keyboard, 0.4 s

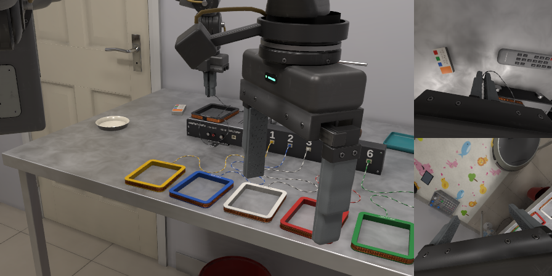R 73 186 338, -1 100 0, -38 0 93, 110. L 14 360 1303, 4 100 6, 87 0 -49, 6. Base. Camera 444, 0 37 93, 100 -1 0

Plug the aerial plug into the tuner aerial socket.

L> a4 r15 s9 e7 x6
